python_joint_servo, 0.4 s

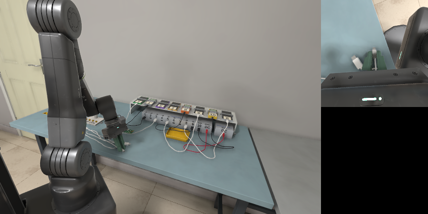R joints -52 17 133 -26 46 145, 280 74 15, 12 -37 -92, -95 -32 0, 11. Torso joints 339. Base. Camera 44 -508 505, 57 72 -40, 80 -60 5
arm.servo_j([-0.915, 0.304, 2.320, -0.461, 0.804, 2.534])
arm.gripper.move(0.011)
torso.move(0.339)
base.move(0.000, 0.000, 0.000)

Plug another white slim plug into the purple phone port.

arm.servo_j([-0.919, 0.261, 2.301, -0.435, 0.861, 2.501])
arm.gripper.move(0.000)
